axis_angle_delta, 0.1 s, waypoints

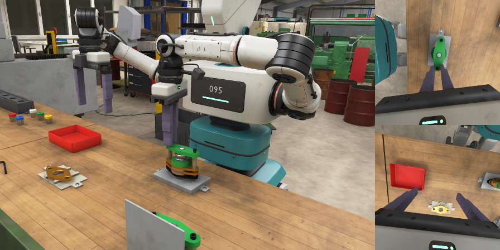R 400 -292 177, 0 0 -100, 1 100 0, 128. L 349 -17 115, 0 0 -100, 96 27 0, 19. Base. Camera 934 496 418, -75 -58 -32, -62 79 2

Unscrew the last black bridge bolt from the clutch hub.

right position: 0.0 0.1 0.0
left position: 0.0 0.0 0.0; rotation: 0.00 0.00 -1.00 27.5
base: 0.0 0.0 0.0
